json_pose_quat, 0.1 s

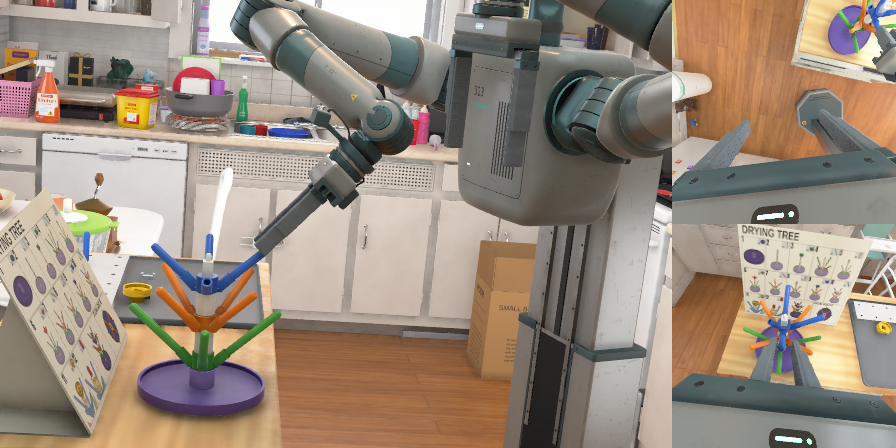R 558 50 1135, 64 -20 -74, -34 -94 -4, 28. L 402 381 1343, 0 0 -100, 0 -100 0, 128. Camera 1136 1488 1519, -43 -88 -22, -90 42 9
{"right": {"position": [0.558, 0.050, 1.135], "rotation": [0.045, 0.918, -0.166, 0.357], "gripper": 0.028}, "left": {"position": [0.402, 0.381, 1.343], "rotation": [0.000, 1.000, 0.001, -0.001], "gripper": 0.128}}

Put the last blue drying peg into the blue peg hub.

{"right": {"position": [0.540, 0.027, 1.153], "rotation": [0.045, 0.919, -0.163, 0.356], "gripper": 0.032}, "left": {"rotation": [0.000, 1.000, 0.001, 0.000]}}
